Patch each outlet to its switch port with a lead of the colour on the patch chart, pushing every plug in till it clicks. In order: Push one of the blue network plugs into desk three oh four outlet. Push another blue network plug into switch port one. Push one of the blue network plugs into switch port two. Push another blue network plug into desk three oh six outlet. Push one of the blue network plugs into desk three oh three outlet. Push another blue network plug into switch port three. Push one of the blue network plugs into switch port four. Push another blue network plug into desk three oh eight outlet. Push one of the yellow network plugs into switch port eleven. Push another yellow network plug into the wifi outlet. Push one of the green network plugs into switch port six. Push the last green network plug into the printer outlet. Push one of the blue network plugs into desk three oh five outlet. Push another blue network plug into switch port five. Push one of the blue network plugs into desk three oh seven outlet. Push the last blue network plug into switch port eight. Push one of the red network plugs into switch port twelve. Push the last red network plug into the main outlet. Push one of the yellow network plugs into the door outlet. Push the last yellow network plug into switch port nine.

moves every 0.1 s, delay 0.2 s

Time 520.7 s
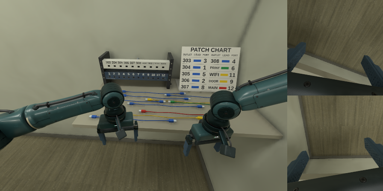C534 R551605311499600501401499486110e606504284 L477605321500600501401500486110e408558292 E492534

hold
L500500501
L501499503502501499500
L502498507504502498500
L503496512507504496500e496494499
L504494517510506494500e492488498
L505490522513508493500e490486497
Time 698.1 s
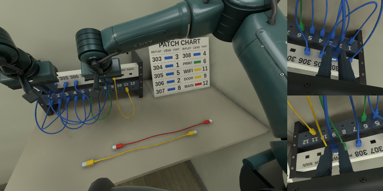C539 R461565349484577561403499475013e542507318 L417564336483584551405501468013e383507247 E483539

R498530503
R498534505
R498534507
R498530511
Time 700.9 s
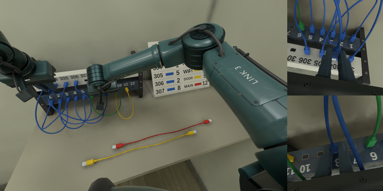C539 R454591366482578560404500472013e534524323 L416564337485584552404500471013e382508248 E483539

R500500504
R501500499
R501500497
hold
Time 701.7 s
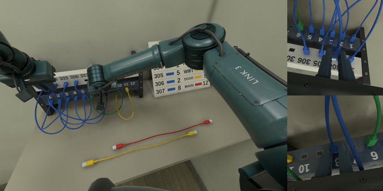C539 R454591365481577561404499472017e535524322 L416564337485584552404501471013e382508247 E483539

hold
R500500500
R501497497e500493498
R502492493e502490498
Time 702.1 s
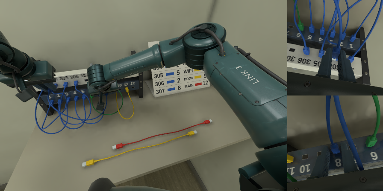C539 R454591364481577561404499472023e535524322 L416564337485584552404501471013e382508247 E483539

R505484486
R507476480500501500500
R508468477500504500500
R509463476500506500500 L501500500
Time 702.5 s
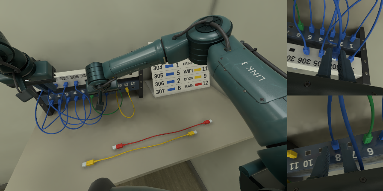C539 R456585359482577561404499472023e537518321 L416564337485584552404501471013e382508247 E483539

R513461476500508499500 L506501502
R519465478500509499500 L514502505
R529476481500510500500 L526503510
R539488485500510500500 L536505515
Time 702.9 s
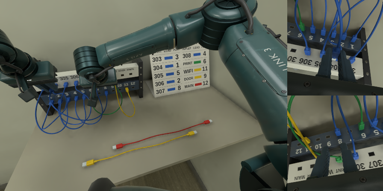C539 R461569349488577563402500482023e540508318 L419565338485584552404501471013e384507249 E483539

R547498488500510500500 L542506518e528493531
R551503489500510500500 L541506519e530494530
R552506489499509499500 L532508518
R553506490499509499500 L521509517
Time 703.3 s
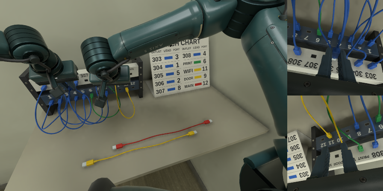C539 R479566343496577564400499496023e553504316 L434567345485584551404500471013e394505261 E483539

R553506490499510500500e537497493 L510508515
R552505489500510500500 L503506510
R550505489500510499500 L499503505
R547505490500509499500
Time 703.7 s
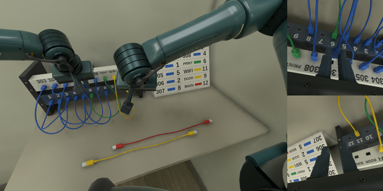C539 R501568339505577564400499509023e569502314 L440570351485584551404501471013e400507268 E483539

R536504493499507500500
R524503495499505500500
R512502498
hold
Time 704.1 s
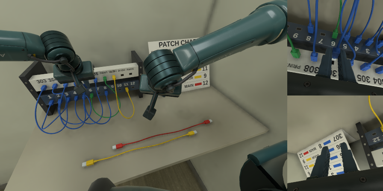C539 R516570336511577563402499519023e580504311 L440570351485584552404501471013e399507268 E483539

hold
hold
L500500504501500501500
L499500508
L498500509
